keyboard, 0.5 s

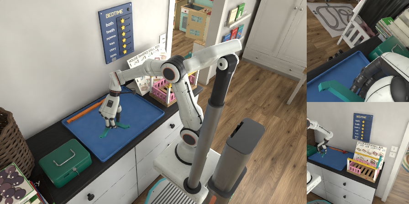R -216 981 895, 4 99 14, -40 14 -91, 16, tips 21 48 176, 33 85 178, 8 85 177, -14 60 79, -31 60 72. Base. Camera 1086, 1 67 75, 100 -2 0

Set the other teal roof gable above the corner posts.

> d80 r61 w87 i25 e14 l6 x15
